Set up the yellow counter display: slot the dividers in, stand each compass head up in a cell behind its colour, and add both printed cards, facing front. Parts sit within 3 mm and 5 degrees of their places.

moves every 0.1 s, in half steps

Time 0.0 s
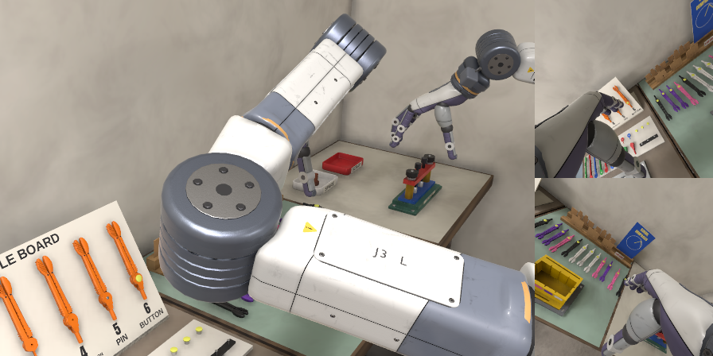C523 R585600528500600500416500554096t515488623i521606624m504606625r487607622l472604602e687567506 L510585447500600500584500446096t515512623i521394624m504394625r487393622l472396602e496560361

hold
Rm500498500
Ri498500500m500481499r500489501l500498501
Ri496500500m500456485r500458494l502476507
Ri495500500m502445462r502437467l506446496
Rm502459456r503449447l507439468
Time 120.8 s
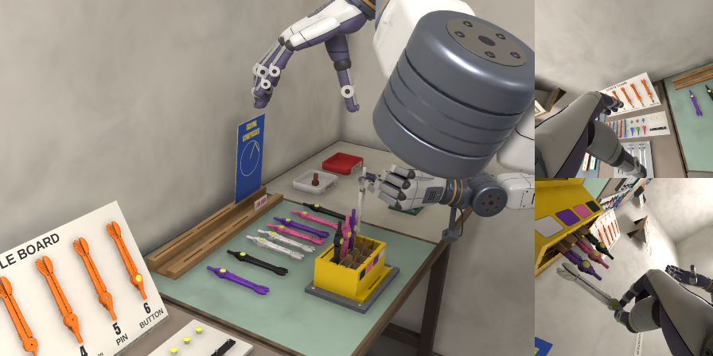C523 R557611512415484550450498414000t515538624i516558626m506545564r490542557l478542552e691607517 L520554442500600500598500482096t515512623i521394624m504394625r487393622l472396602e539529357

Rr500501499
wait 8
R501504504499498498500
R502510509497498497500
R502524509
R501538504
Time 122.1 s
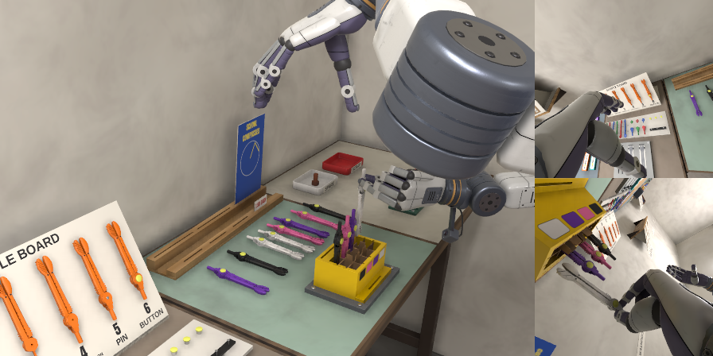C523 R557613514414486549451498413000t515538624i516558626m506545564r490543556l478542552e691606519 L520554442500600500598500482096t515512623i521394624m504394625r487393622l472396602e539529357

R500552500
R500562500
R500564500e487506506
R500558500e485506507
R500542500e488506504
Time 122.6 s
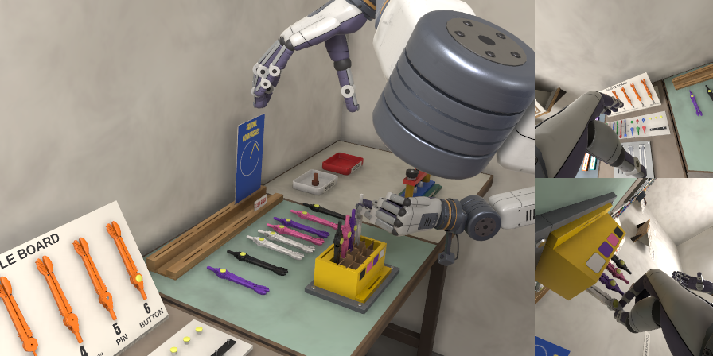C523 R557627514414485549451498413000t515538624i516558626m506545564r490543556l478542552e689608519 L520554442500600500598500482096t515512623i521394624m504394625r487393622l472396602e539529357

R500528500e494506499
R500516500e497504500
R500508500e499502498
R500504500e499500498
hold
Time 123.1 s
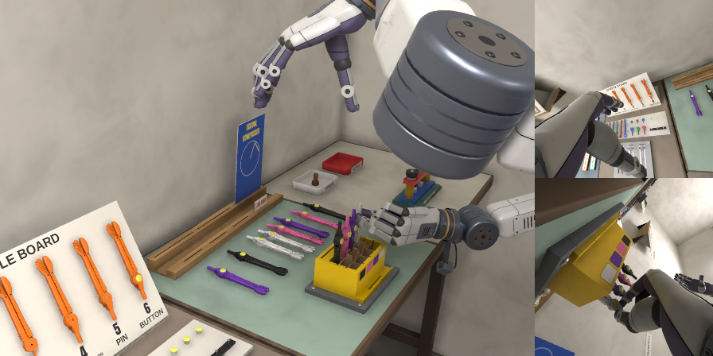C523 R557631514414485549451498413000t515538624i516558626m506545564r490543556l478542552e687609519 L520554442500600500598500482096t515512623i521394624m504394625r487393622l472396602e539529357

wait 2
Rt501504499i501496499
Rt501500500i500499500
Rt500498500i500502500
Rt500496500i499503500
hold
Ri500502500
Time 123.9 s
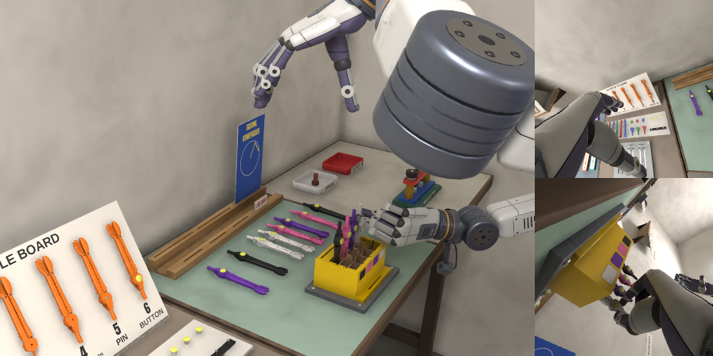C523 R557632514414486549450498413004t514534625i515561626m506545564r490543556l478542552e687609519 L520554442500600500598500482096t515512623i521394624m504394625r487393622l472396602e539529357

Ri500500499m500498503r500499504l501498502
Rm500499503l500499503
R509498495m500499507l501497504
R525496487m500500506r500498504l500499505
R533486481498500494500m500500505r500498504
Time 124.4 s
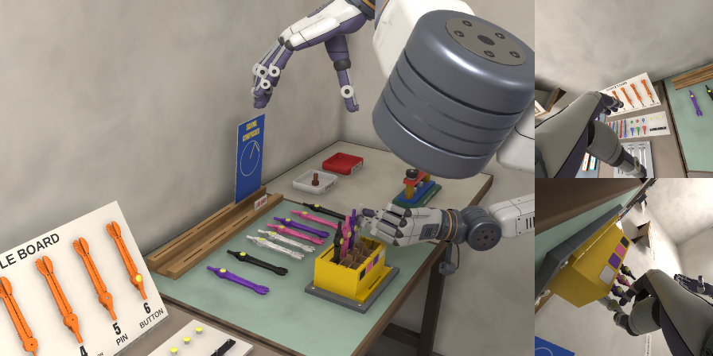C523 R559631513414486549450498413003t514534625i516561625m506543570r490541561l479539556e689608518 L520554442500600500598500482096t515512623i521394624m504394625r487393622l472396602e539529357

R528474477492500484500
R514462479486502473500m500500502r500500502l501500502
R499456483482504465500m500500502r500500502
R483456488481506461500
R468460492481506461500r500501501
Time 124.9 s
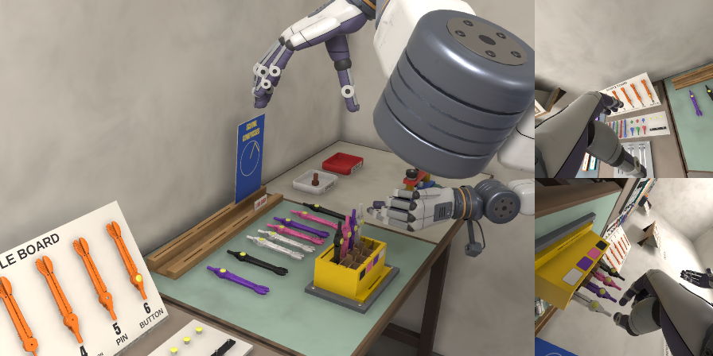C523 R561624508415511551448500414003t514534625i515561625m506543574r490540566l479539560e695606512 L520554442500600500598500482096t515512623i521394624m504394625r487393622l472396602e539529357

R453468497480506462500
R440482502480506462500
R427496508478508461500
R418510513478506461500
R409520515477506462500e344546521
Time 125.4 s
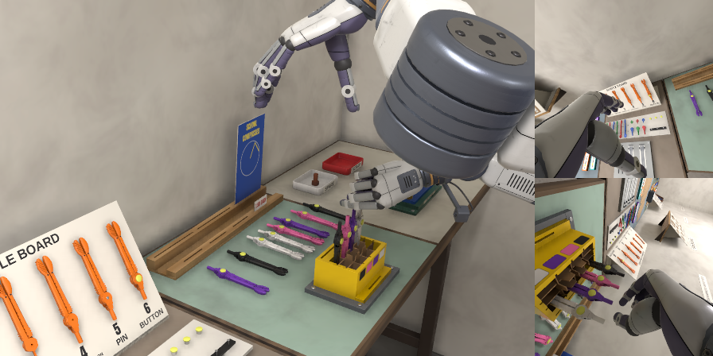C523 R546621509427545551444502417003t514534625i515561625m506543574r490540566l479539560e671622509 L520554442500600500598500482096t515512623i521394624m504394625r487393622l472396602e539529357

R404530519477504462500e347528527
R398538521475502463500e349512527
R398546524475500463500e356496529
R397552525475498463500e362486524
R398554527474496465500e369476519
